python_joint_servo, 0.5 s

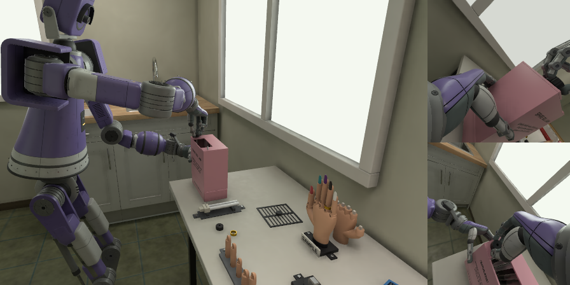R joints 89 18 -91 95 58 -55 35, 466 100 238, 0 -1 -100, 66 75 0, 18, tips 16 29 124, 24 62 126, 6 61 125, -10 40 62. L joints 20 9 5 65 106 -53 -20, 493 111 113, 15 -98 -8, -99 -15 0, 96, tips 14 13 122, 21 -105 124, 4 -100 126, -12 -101 123. Torso joints 525. Base. Camera 336 -1073 607, 16 93 -33, 99 -17 0
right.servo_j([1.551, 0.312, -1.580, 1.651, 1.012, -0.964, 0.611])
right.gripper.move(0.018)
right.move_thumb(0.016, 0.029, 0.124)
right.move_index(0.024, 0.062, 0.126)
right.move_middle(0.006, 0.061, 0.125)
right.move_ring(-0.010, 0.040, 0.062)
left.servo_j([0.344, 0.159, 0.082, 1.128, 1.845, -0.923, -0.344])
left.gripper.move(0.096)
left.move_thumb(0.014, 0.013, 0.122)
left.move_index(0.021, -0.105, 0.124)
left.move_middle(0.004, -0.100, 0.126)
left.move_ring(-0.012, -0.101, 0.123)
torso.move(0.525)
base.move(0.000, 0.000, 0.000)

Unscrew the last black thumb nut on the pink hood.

right.servo_j([1.528, 0.209, -1.473, 1.230, 1.799, -1.069, -0.841])
right.gripper.move(0.003)
right.move_thumb(0.016, 0.041, 0.121)
right.move_index(0.022, 0.054, 0.123)
right.move_middle(0.006, 0.055, 0.122)
right.move_ring(-0.010, 0.041, 0.058)
left.servo_j([0.345, 0.161, 0.080, 1.133, 1.843, -0.921, -0.337])
left.gripper.move(0.085)
left.move_thumb(0.014, -0.010, 0.126)
left.move_index(0.020, -0.094, 0.127)
left.move_middle(0.004, -0.086, 0.126)
left.move_ring(-0.012, -0.097, 0.123)
